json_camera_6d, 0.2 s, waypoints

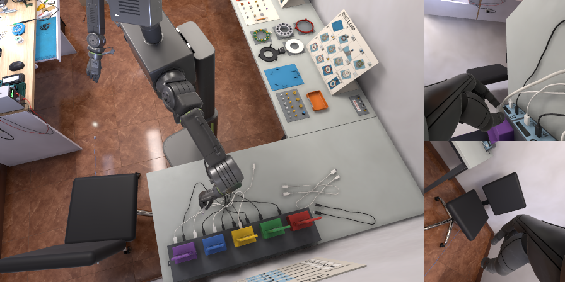R -616 -336 1293, -42 38 82, 9 92 -38, 15, tips 13 20 105, 13 59 105, 6 37 62, -8 34 55, -18 33 50. L -36 312 1134, -15 91 40, 98 18 -5, 3, tips 12 -28 104, 14 -48 105, 5 -38 53, -9 -36 47, -18 -35 43. Base. Camera 2103, -1 -38 -93
{"right": {"position": [-0.616, -0.336, 1.293], "rotation": [0.903, 0.085, 0.420, 0.091, 0.920, -0.382], "gripper": 0.015, "thumb": [0.013, 0.020, 0.105], "index": [0.013, 0.059, 0.105], "middle": [0.006, 0.037, 0.062], "ring": [-0.008, 0.034, 0.055], "little": [-0.018, 0.033, 0.050]}, "left": {"position": [-0.036, 0.312, 1.134], "rotation": [0.118, -0.384, 0.916, 0.982, 0.183, -0.050], "gripper": 0.003, "thumb": [0.012, -0.028, 0.104], "index": [0.014, -0.048, 0.105], "middle": [0.005, -0.038, 0.053], "ring": [-0.009, -0.036, 0.047], "little": [-0.018, -0.035, 0.043]}, "base": [0.000, 0.000, 0.000]}

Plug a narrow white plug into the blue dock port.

{"right": {"position": [-0.616, -0.336, 1.293], "rotation": [0.903, 0.085, 0.420, 0.091, 0.920, -0.382], "gripper": 0.015, "thumb": [0.013, 0.020, 0.105], "index": [0.013, 0.059, 0.105], "middle": [0.006, 0.036, 0.061], "ring": [-0.008, 0.034, 0.055], "little": [-0.018, 0.033, 0.049]}, "left": {"position": [-0.015, 0.358, 1.135], "rotation": [-0.049, -0.388, 0.920, 0.998, -0.056, 0.029], "gripper": 0.000, "thumb": [0.013, -0.039, 0.100], "index": [0.015, -0.038, 0.102], "middle": [0.005, -0.038, 0.053], "ring": [-0.009, -0.036, 0.047], "little": [-0.018, -0.035, 0.043]}, "base": [0.000, 0.000, 0.000]}
